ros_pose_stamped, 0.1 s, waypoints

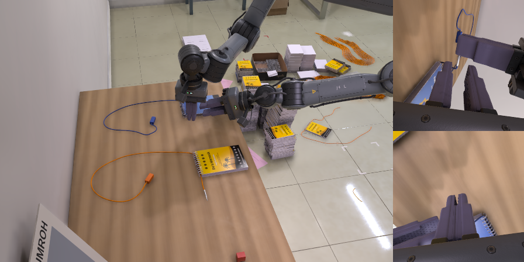R 542 -323 65, 0 -1 -100, 43 -90 1, 3. L 497 -300 73, 39 -85 -34, 14 -31 94, 20. Base. Camera 1319 235 830, -62 -43 -66, -56 83 -1
right_pose: {position: {x: 0.5420, y: -0.3231, z: 0.0651}, orientation: {x: 0.975, y: 0.221, z: 0.000, w: 0.004}}
right_gripper: {position: 0.0030}
left_pose: {position: {x: 0.4972, y: -0.3001, z: 0.0728}, orientation: {x: 0.800, y: 0.177, z: 0.123, w: 0.561}}
left_gripper: {position: 0.0204}
base: {forward: 0.0000, left: 0.0000, turn_left: 0.000}

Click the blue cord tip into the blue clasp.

right_pose: {position: {x: 0.5418, y: -0.3210, z: 0.0676}, orientation: {x: 0.977, y: 0.212, z: -0.002, w: 0.000}}
right_gripper: {position: 0.0000}
left_pose: {position: {x: 0.4987, y: -0.3049, z: 0.0707}, orientation: {x: 0.800, y: 0.177, z: 0.124, w: 0.560}}
base: {forward: -0.0001, left: 0.0000, turn_left: 0.000}
